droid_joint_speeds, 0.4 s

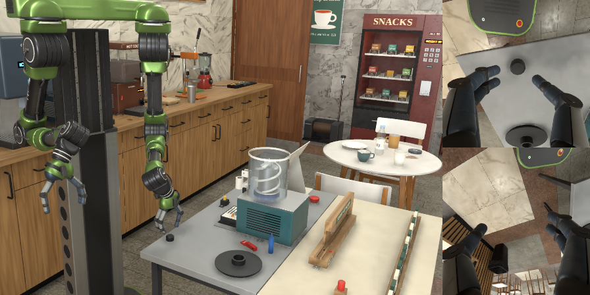R joints -3 -36 143 -41 -98 -91, 268 -284 1032, 18 0 -98, 3 100 1, 100, tips 0 -59 145, 12 58 147, -12 58 146. L joints -37 -14 94 -32 -104 -54, 299 125 822, 0 0 -100, 0 100 0, 53, tips 0 36 146, 12 -34 147, -12 -35 146. Torso joints 773. Base. Camera 1525 -831 1623, -67 68 -29, 71 71 3

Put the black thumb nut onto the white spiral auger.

[0.00, 0.00, 0.00, 0.00, 0.00, 0.00, 0.21, 0.000, 0.000, 0.000, 0.000, 0.000, 0.000, 0.000, 0.000, 0.000, 0.02, 0.05, -0.28, 0.02, 0.21, 0.11, 0.67, 0.000, -0.015, -0.002, 0.000, 0.011, -0.001, 0.000, 0.011, -0.001, 0.000, 0.000, 0.000, 0.000]
